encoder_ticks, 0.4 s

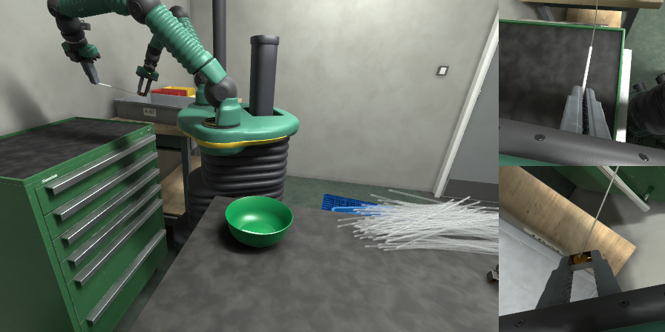R joints 50 27 -11 95 30 45 -8, 394 -613 1081, 37 -10 -92, 88 36 31, 27. L joints -7 37 31 64 9 73 86, 510 -141 1197, -9 -48 -87, -85 50 -19, 3. Torso joints 698. Base. Camera 205 1055 1310, -26 -88 -39, -96 26 4
2621,2357,1922,3132,2386,2562,1952,27,1972,2469,2404,2775,2154,2875,3025,3,698,0,0,2048

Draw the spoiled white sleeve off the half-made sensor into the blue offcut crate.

2687,2380,1913,3092,2399,2591,1894,0,1993,2439,2416,2805,2171,2872,3009,6,698,0,0,2048
